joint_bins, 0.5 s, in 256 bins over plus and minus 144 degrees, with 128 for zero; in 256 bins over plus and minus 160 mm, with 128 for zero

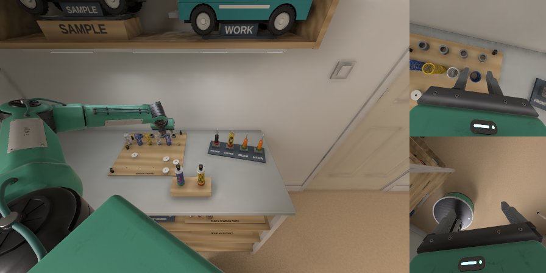R joints 11 78 -16 125 -102 93 -142, 413 -428 145, 0 0 -100, 0 -100 0, 110. L joints 88 77 -108 100 56 -57 -111, 594 569 110, 42 26 -87, 53 -85 0, 42. Torso joints 663. Base. Head 31 41. Camera 126 43 662, 64 38 -66, 51 -86 0

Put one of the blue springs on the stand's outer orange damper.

128 128 128 128 128 128 128 255 123 126 127 125 125 132 132 98 128 128 128 128 128 128
